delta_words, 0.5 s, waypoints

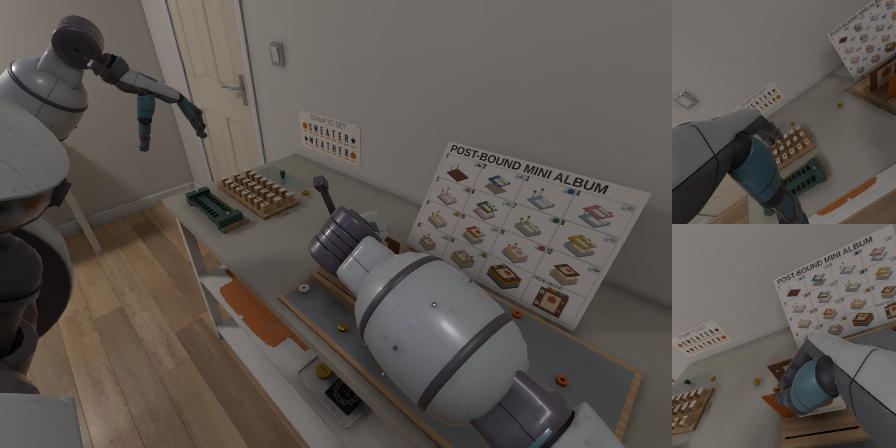R 2 419 590, -45 61 65, 87 14 47, 0, tips 21 50 153, 25 67 155, 9 54 83. L -423 270 823, 0 100 0, -76 0 -65, 119, tips 21 14 152, 30 -130 154, 6 -130 154. Base. Camera 1353, -2 55 83, 100 3 0

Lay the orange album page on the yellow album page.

R right 29 up 85 near 28 tipnear 1 tipleft 1t502516493i503482493m500501496 L right 0 B500500500
